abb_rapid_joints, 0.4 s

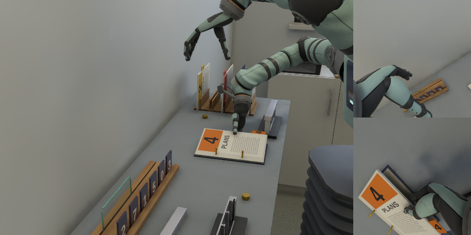R joints 8 85 -23 118 127 -59 135, 373 -272 33, 20 95 -25, -10 -23 -97, 0, tips 13 32 104, 19 45 106, 4 46 105. L joints 131 39 -85 92 121 -99 113, 483 -41 343, 0 0 -100, -100 0 0, 81, tips 13 10 103, 18 -89 104, 3 -90 105. Torso joints 238. Base. Camera 535 1004 571, 2 -93 -35, -100 -3 1
T_ROB_R: MoveAbsJ [8.3,85.2,-22.9,117.7,127.0,-58.8,134.5], vmax, fine, tool0;
T_ROB_R: g_MoveTo 0.3;
T_ROB_R: Set_thumb [13.4,32.4,104.3];
T_ROB_R: Set_index [19.5,44.8,105.8];
T_ROB_R: Set_middle [4.5,45.9,105.1];
T_ROB_L: MoveAbsJ [131.5,38.5,-84.6,92.4,120.5,-99.3,113.4], vmax, fine, tool0;
T_ROB_L: g_MoveTo 80.6;
T_ROB_L: Set_thumb [12.7,10.3,103.3];
T_ROB_L: Set_index [17.8,-89.1,104.3];
T_ROB_L: Set_middle [3.4,-89.5,105.2];
Set_torso [238.2];
Set_base [0.0,0.0,0.0];

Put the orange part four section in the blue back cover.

T_ROB_R: MoveAbsJ [17.4,88.6,-29.6,122.0,117.5,-64.0,150.5], vmax, fine, tool0;
T_ROB_R: g_MoveTo 6.4;
T_ROB_R: Set_thumb [13.2,29.1,103.5];
T_ROB_R: Set_index [17.6,47.5,105.0];
T_ROB_R: Set_middle [4.4,48.4,104.3];
Set_base [0.2,0.0,0.0];
